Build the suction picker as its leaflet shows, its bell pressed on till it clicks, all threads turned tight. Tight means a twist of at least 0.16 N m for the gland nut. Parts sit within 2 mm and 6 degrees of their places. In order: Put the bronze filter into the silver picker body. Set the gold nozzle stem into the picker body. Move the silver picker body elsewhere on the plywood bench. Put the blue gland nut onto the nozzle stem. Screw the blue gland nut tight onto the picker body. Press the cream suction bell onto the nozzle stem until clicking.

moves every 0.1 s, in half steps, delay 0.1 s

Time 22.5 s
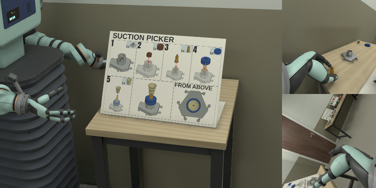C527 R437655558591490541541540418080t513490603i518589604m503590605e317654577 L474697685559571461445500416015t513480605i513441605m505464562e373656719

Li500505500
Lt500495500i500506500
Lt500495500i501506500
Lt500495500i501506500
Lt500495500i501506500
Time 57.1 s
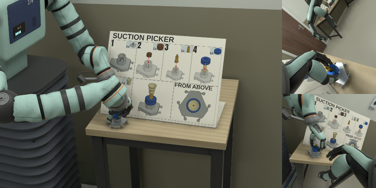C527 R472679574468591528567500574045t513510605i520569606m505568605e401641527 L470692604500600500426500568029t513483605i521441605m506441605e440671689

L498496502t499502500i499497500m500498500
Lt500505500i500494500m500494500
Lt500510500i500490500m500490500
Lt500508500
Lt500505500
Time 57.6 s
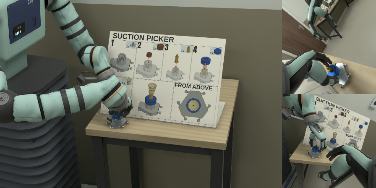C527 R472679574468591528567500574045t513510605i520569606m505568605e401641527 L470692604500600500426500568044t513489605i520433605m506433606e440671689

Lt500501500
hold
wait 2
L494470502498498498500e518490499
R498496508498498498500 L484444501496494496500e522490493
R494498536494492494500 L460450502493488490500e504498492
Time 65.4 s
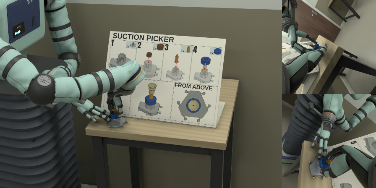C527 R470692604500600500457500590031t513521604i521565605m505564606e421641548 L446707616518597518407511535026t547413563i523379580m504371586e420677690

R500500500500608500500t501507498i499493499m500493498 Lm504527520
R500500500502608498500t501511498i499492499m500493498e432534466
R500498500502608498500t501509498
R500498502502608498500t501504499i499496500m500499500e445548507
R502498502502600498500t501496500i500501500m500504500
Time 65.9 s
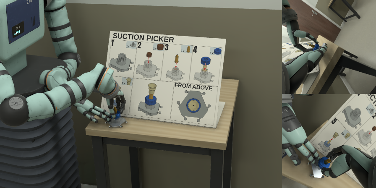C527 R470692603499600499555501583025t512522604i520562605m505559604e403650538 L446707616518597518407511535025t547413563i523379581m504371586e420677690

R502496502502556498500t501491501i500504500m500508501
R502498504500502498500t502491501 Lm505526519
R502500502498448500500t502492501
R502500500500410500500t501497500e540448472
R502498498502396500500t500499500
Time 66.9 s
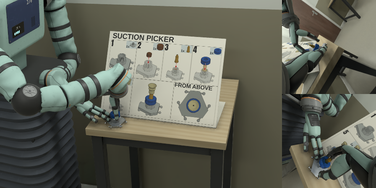C527 R470692603500600500483500599041t513512605i520567605m505566605e416643543 L445707616519597518407511535025t547413563i523380581m503372587e420677690

R502496500500446502500t500505500m500501500
R500498498500500500500t500505500m500501500 Lm505524517
R500500496500552500500t500505500i500499500
R500500498500590500500t500502499m500497499 Li503527519m505523517
R500498498500606500500t500505499i499496500m500495499
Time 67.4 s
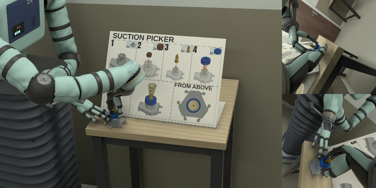C527 R470692604500600500457500590033t513520605i520567605m505565606e421640547 L445707616519597518407512535024t547413563i523380582m504373587e420677690

R502498500500608500500t500508497i499494499m500493498e429530452 Lm505523517
R502500500502608500500t500509498m500494499 Li503526519m505522517
R502498502502602498500t501509498i500493499m500494499e443532481
R500496504502562498500
R500496504504522498500t504509498m500497500 Li504526519m505521517
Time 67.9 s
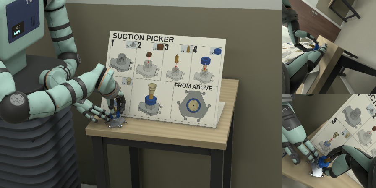C527 R470692603500600499553501585023t510525603i520563605m505558604e404648536 L445707616519597518407511535025t547413563i522380582m503372587e420677690

Rt506510498i499495500m500497500
Lm505521516
R502498504500500500500i499494499
Re486532525 Lm506521516
Rt506510497e469564552 Lm506520516
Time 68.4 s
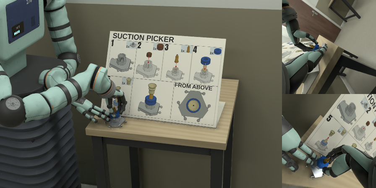C527 R470692603501600500561499579020t510525604i520562605m505554604e402649536 L445707616519597518407512535025t547413563i522380582m503372587e420677690

Re464572568 Li504526518
Rt506510497i499495499e467566580 Lm506519515
Re471560588
Re474550597 Li505526518
Rt506510497e481536587
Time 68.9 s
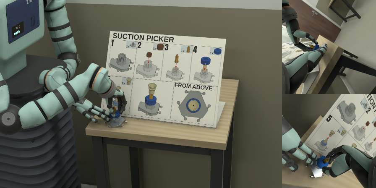C527 R470692603501600501561499579019t511526604i520562605m505554604e394666555 L445707616519597518407512535025t547413563i522380582m503372587e419677690

Lm507518515
Li505525518m507518514
hold
Rt506510497 Lm507518514
R502500500 Lm507517514
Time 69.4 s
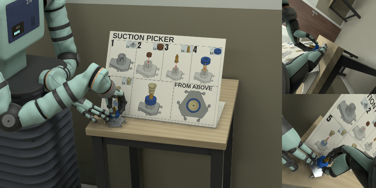C527 R470692603501600500561499579019t512526604i519562605m505554604e392671565 L445707616519597518407512535025t547413563i522380582m503372587e419677690

hold
hold
Li505525518m507517514
Lm507516514
R502500502500526502500t502505499i500497500e490502491
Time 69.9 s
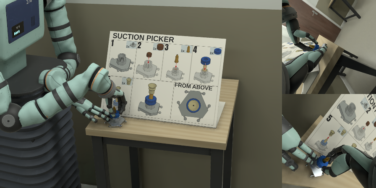C527 R470692603501600500561499579019t513526604i520563605m505553604e392671565 L445707616519597518407512535025t547413563i522380581m503372587e419677690

R502500504500570502500t499500500i500499500e477502477 Lm508516513
R498500508500570500500t500499500i500501500m500501500e477502477
R491500513502526498500t502498500i500503500m500502500e489500485 Lm508516513
R491500513502472500500i500504500m500503500e508488474
R495500510500426502500t504499500i500504500m500503500e537468454 Li506524518m508515513
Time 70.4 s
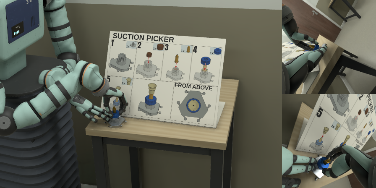C527 R469692604501600500584500555025t509522604i520564605m505557604e388671561 L445707616519597518407512535025t547413563i522380582m503372587e419677690

R500500506500400502500t505492500i500507500m501508500e559456451
R502500502502392502500t504491500i500504500m501509500
R502500500502404500500t503490500i500502500m501509500 Lm508515513
R504498498502426500500t500495500i500498500m500503500
R504498498502442502500t499499500i500497500e545474511 Li505525519
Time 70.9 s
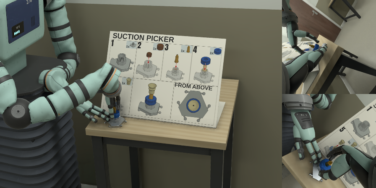C527 R468692605501600500510500599044t514512604i520569605m505568605e403660551 L445707616519597518407511535026t547413563i523379581m504371586e419677690

R504498498500446502500
R502500498500434502500t499507500i500495500m500496500 Li505526519m508515513
R502500500500414502500t499511500i500491500m500491500
R504498500500428500500t500502500i500499500m500499500
R504498500500474500500t500506499i500498500m500498500
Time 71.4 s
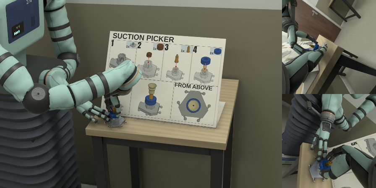C527 R468692605500600501446500584032t513517604i520562605m505562605e417650555 L445707616519597518407511535026t547413563i523379581m504371586e419677690

R502500500498528502500t500509498i500498499m500498499
R500500498498576502500t501511498i500495499m500496499e445540475
R500500498500602500500t501512498i500495499m500495499 Li505527519m507515513
R500500500500608498500i500496500
R500500500502610500500t502511498i499496500m500496500e417554489
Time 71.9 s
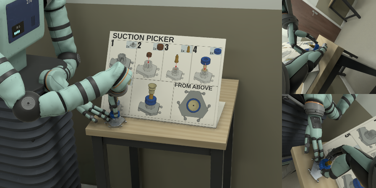C527 R468692605500600499496501600027t511520604i520560604m505560604e410655552 L445707616519597518407511535026t547413563i523379581m504371586e419677690

R500500500502610500500 Li504527519
R502500502500610498500t502505499i500498499m500498499e426550526
R502502502500610498500t501500500i500500499m500500499
R502500500502580498500t500499500i500501500m500501500
R502498500502528498500t501498500i500502500m500502500 Lm506515513
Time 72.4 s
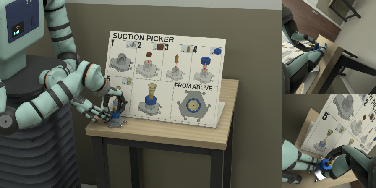C527 R468692605500600500582500557028t510519604i520560604m505560604e391668556 L445707616518597518407511535025t547413563i523379581m504371586e419677690

R504500498500474500500t501498500i500503500m500502500e509492485
R504502498500426500500t501497500i500503500m500503500
R504500498500400500500t500497500e557454453
R504498496500394500500
R504498498502392502500t500498500i500501500e577450491
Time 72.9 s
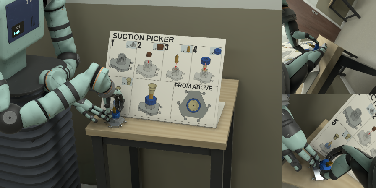C527 R468692605501600499543501590035t511515604i520563605m505564604e396664551 L445707616518597518407511535025t547413563i523379581m504371586e419677690

R504498498502392502500t501498500i500502500m500501500
R504498500502392502500t502505501i500496501m500496501
R504498500500392502500t501505501i500496501
R504496498500422500500 Lm505514512
R502496500500472500500t500499500i500494500m500495500
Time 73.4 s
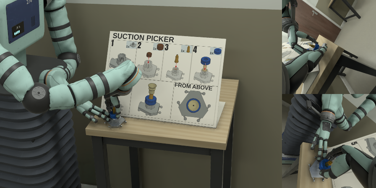C527 R468692605500600500447500585032t513517605i520561606m505561605e417649554 L445707616519597518407511535025t547413563i523379581m504371586e419677690

R500498500500526502500t500503499i500498499m500499499e482516493 Li503528519
R500500498500574502500t500509498i500497499m500498499
R502500498500600500500t501514497i499496498m500497498
R502500498500608500500t502514497m500495499e417552473
R502500500500610500500i499495499
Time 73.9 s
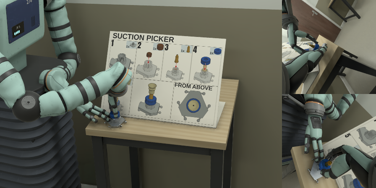C527 R468692605500600500496500600027t511519604i520559605m506559604e411654551 L445707616518597518407511535025t547413563i522379581m504371586e420677690

R502500502500610500500i499494499e422550503 Li504528520
R500500502502584498500t503511498
R502500500502538498500 Lm505514513
R502500500t504511498m500495498
R502500500500502500500
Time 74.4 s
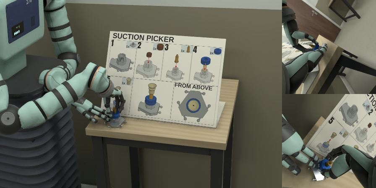C527 R468692605500600500561500579027t511519604i520558605m506559605e394664551 L445707616518597518407511535026t547413563i522379580m504371585e420677690

Li504528520
hold
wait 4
Lm505515513
hold
hold
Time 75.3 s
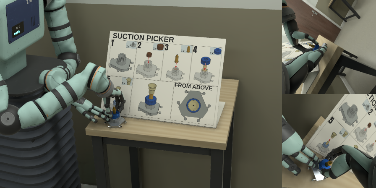C527 R468692605500600500561499579026t512519604i520558605m505558604e394664551 L445707616518597518407511535026t547413563i522379581m504371585e419677690

hold
Li504527520
Rt504512498
R502500502500510500500t503508498i500496499m500497499
R502500502500550500500t501502500i500499500m500499500
R500500500500578500500t500499500i500501500m500501500
Rt500499500i500502500m500502500 Lm505515514
R500500498500494500500t500498500i500502500m500502500
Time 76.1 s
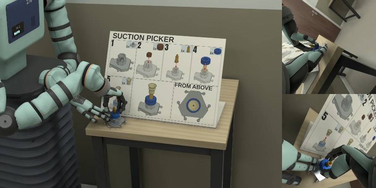C527 R468692605500600500583500555028t511518604i520559605m505559605e390668555 L445707616518597518407511535026t547413563i522379581m504371585e419677690

R500502498500444502500t500498500i500503500m500502500e524476465 Li504528520
R502502498500408502500t500495500i500505500m500504500
R504500496500394500500t501496500m500505500e564450466 Lm505515513
R504498496502398500500m500504500
R504496500502416500500i500502500m500502500 Lm505515513
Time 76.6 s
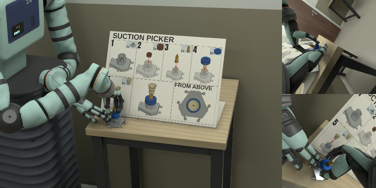C527 R467692605500600499542500591038t511514604i520564605m505565605e398661548 L445707616518597518407511535026t547413563i522379581m504371585e420677690

R504496500500436502500 Li504528520
R502498500500444502500
R502500500500440500500t500504500i500497500m500497500e543478523 Lm505515514
R502500498500422500500t500505500i500491500m500491500
R504498500500416502500t500505500i500495500m500490500
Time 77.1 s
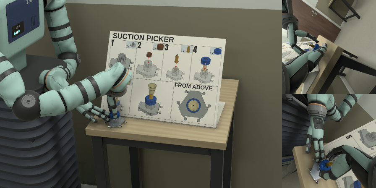C527 R467692605501600500475500597040t512513604i520566605m505566605e412652550 L445707616518597518407511535026t547413563i522379581m504371585e420677690

R504498500500454502500t500505500i500496500m500495500 Li504529520m505515513
R502498500498506500500t500501500i500501500m500501500 Lm505516513
R502500500498558500500t500505499i499498500m500499499
R500500498500592500500t501509498i499496499m500496498e434546464
R500500498500606500500t501513497i499495499m500495498
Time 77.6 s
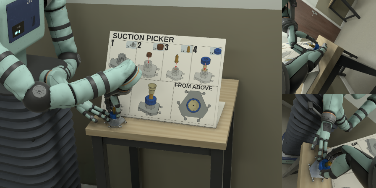C527 R468692605500600500459500591031t512516605i520560605m505560605e416649552 L445707616519597518407511535025t547413563i522379581m504371586e420677690

R502500500500610500500t501511498e419548477 Lm505516514
R502500500502610500500i500495499m499493498
R502500498502608498500t501507499i500497500m500495499e425548510
R502500498500608498500t500502500i500499500m500499500 Li504528520m504516514
R502500498500598500500t500499500i500501500m500501500e445548549 Lm504515514
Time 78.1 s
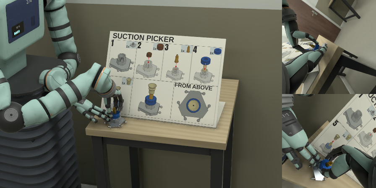C527 R468692605500600500556500583027t512519604i520558605m505560605e396662548 L445707616518597518407511535025t547413563i522379581m504371586e420677690

Rt500498500i499501500m500501500
R502500498500496498500t500497500i499502500m500501500
R502502498500444500500t500497500i500503500m500502500
R502502498500408500500t500497500i500504500m500503500e549454453 Lm504515514
R504500498500394500500t500497500m500503500 Lm504515513
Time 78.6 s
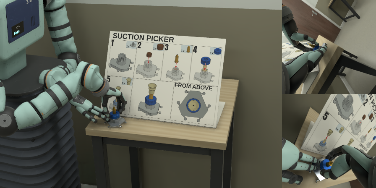C527 R467692605500600500574500568032t512517604i519561605m506562605e392665551 L445707616518597518407511535026t547413563i523379581m504371585e420677690

R504498498502392502500t501498500i500503500e573452488 Lm504516514
R504496500502392502500t501498500i500502500
R504496500502392502500t501504500i500497500m500496500 Li504529520
R504498500500392502500t501505500i500496500m500495500
R502498502500404502500i500496500m500495500
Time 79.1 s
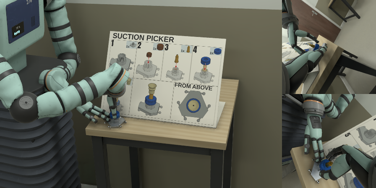C527 R468692605501600500480500598037t512514604i520564605m506565605e412652549 L445707616518597518407511535026t547413563i522379581m504371585e420677690

Rt500499500i500496500m500495500
R502498500500506500500i500496500m500495500
R502498500500556500500i500498500m500499500e459530478
R500500500500592502500t500505500m500499499
R500500498500606500500t501511498i500498499m499497498 Lm504516513
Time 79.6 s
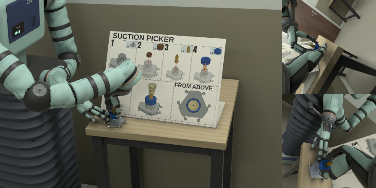C527 R468692605500600500459500591031t513515604i520558605m506558606e417649552 L445707616519597518407511535026t547413563i523379581m504371586e420677690

R502500498500608500500t501513498i500497499m499495498e419546473
R502500498500608500500m499493498
R502500500502598498500i499495499m500492498e434544504
R502500500502558498500
hold
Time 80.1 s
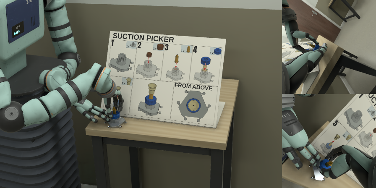C527 R468692605500600500554500584027t513519604i520558605m505560605e397661546 L445707616518597518407511535025t547413563i522379581m504372585e420677690

Rm500492498 Lm504515514
R502500498500500500500m500493498
R502500498500512500500t501506499i500497500m500495499
R502502500500550500500t500502500i500499500m500498500
R502502500500576500500t500499500i500501500m500501500e461538544
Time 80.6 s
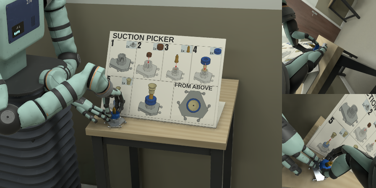C527 R468692605500600500564499577026t513519604i520558605m505559605e395662547 L445707616518597518407511535026t547413563i523379581m504371586e420677690

R502500498500546500500t500499500i500501500m500501500
R502502498500496500500t500498500i500502500m500502500
R502502500498444502500t500497500i500503500m500502500 Li504528520m503516514
R502502498498408502500t500495500i500506500m500505499e553452455
R504500498500394500500
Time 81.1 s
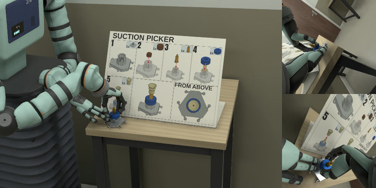C527 R467692605500600500574500567031t512517604i520560605m505562606e393664549 L445707616518597518407511535026t547413563i523379581m504371586e420677690

R504498500502392502500i500504500e571452492
R504496500502392502500m500501500
R504496502502390502500t501504500i500497500m500497500
R504498500502390502500t501505500i500495500m500491500
R504498500500404502500m500490500
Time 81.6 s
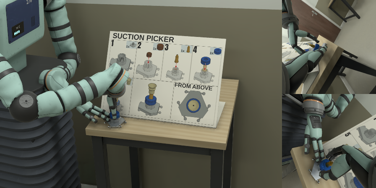C527 R467692605501600500480500598039t512513604i520565605m505566605e412650548 L445707616518597518407511535026t547413563i522379581m504371586e420677690

Rt500504500i500496500m500496500
R502496502500504500500t500499500i500496500m500501500
R500498500500556500500i500501500m500499500e459530476
R500500500500592500500t500505500i499499500m500497500
R500500498502606500500t501511499i499497500m500494499
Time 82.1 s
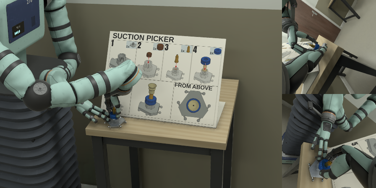C527 R468692605500600500459500591031t513515604i520559605m505560605e417648551 L445707616519597518407511536026t547413563i523379581m504371586e420677690

R502500498502608500500t501513498i499495499m500493498e422544469 Lm503516513
R502500500500608500500
R500500500500608500500t501509498e430546504
R500500500502608498500t500502500i500499500m500498500 Lm503516514
R502498500502596498500t500498500i500501500m500501500 Lm503517514
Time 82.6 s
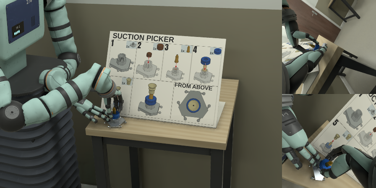C527 R468692605500600499557501582027t512519604i520559605m506559606e397659545 L445707616518597518407511535025t547413563i523379581m504372585e420677690

Ri500502500m500501500
R500500500500496500500t501497500i500502500m500502499
R502502500498444500500t501497500i500503500m500502499e524474471 Lm503517515
R502502500498406500500t501495500i500505500m500506499
R502500498500394502500t500497500e562448474
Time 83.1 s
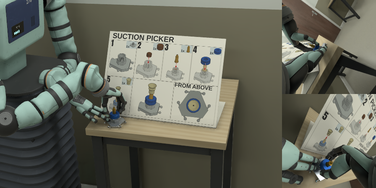C527 R467692605500600500574500567033t512516604i520562605m506562605e394662547 L445707616518597518407511536025t547413563i522379581m504372586e420677690

R504498498502392502500t500498500m500503500 Lm503516514
R504498500502392502500
R504498500500392502500t501505500i500497500m500497500e578458535
R504496502502390502500t501506500i500495500m500491500
R504496502502402502500m500490500
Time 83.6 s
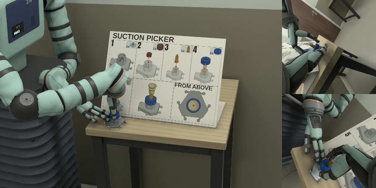C527 R467693604500600500481501598040t512513604i520565605m506566605e412649547 L445707616518597518407511535025t547413563i522379581m504371586e420677690

Rt500501500i500495500m500495500
R502498500500506500500t499499500i500495500m500496500 Lm504516514
R500500500498556500500t499500500i500498500m500499500
R500500500498592500500t500506499m499497499 Li504529520
R502500498500606500500t500511498i500498499m499495498e424544457
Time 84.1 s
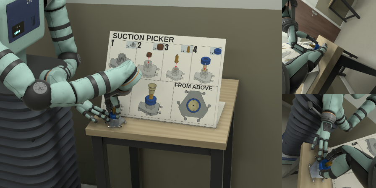C527 R468692605500600500459500591030t513515605i520558605m506558606e418646550 L445707616519597518407511536026t547413563i523379581m504371586e420677690

R502500498502608500500t501513498i499496499m499493498
R502500498502608500500m500493498e425542481
R502500500500608498500t501508498m500494498
R502500500500608498500t500501500i500499500m500498500e438552524
R502500500502596498500t500498500i500501500m500501500
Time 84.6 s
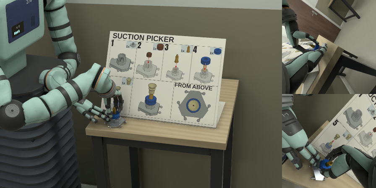C527 R468692605500600499557501582027t512519604i520559605m505559606e398657543 L445707616518597518407511535026t547413563i523379581m504371586e420677690

R502500498t500498500
R502500498500496500500t500497500i500502500m500502499
R502502500500444500500t500497500i500502500m500502499
R502502498498408500500t500496500i500505500m500506499e548450461
R502498496500394502500i500505500m500505500
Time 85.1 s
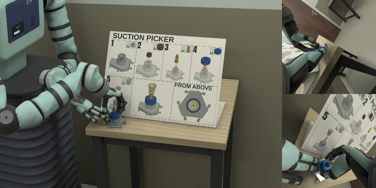C527 R467693605500600500574500567033t512516604i520561605m505562605e395661545 L445707616518597518407511535026t547413563i523379581m504371586e420677690

R504498500502392502500m500503500e568454498
R506498500502392502500 Lm503515514
R504498500500390502500t501505500i500496500m500497500
R504496500500390500500t501506500i500495500m500491500
R502496502502404502500i500495500m500493500
